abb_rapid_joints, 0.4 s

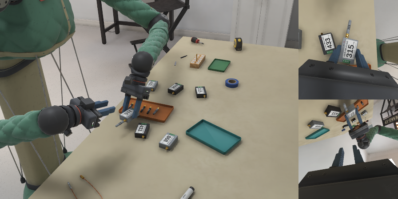R joints -20 27 18 128 -83 70 133, 506 -306 188, 40 88 -26, -86 46 23, 28. L joints 49 26 -82 114 -115 68 -30, 513 -148 58, -16 -47 -87, -93 36 -3, 44. Torso joints 800. Camera 949 -1106 767, -29 80 -53, 95 31 -5
T_ROB_R: MoveAbsJ [-19.9,27.2,18.0,128.4,-82.6,70.3,133.4], vmax, fine, tool0;
T_ROB_R: g_MoveTo 28.2;
T_ROB_L: MoveAbsJ [49.1,25.7,-81.5,113.8,-115.0,68.0,-30.0], vmax, fine, tool0;
T_ROB_L: g_MoveTo 44.0;
Set_torso [800.0];

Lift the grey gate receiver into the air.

T_ROB_R: MoveAbsJ [-20.2,27.8,17.8,128.4,-82.4,69.7,140.6], vmax, fine, tool0;
T_ROB_L: MoveAbsJ [49.3,28.4,-75.7,116.2,-111.9,59.9,-37.3], vmax, fine, tool0;
T_ROB_L: g_MoveTo 34.1;
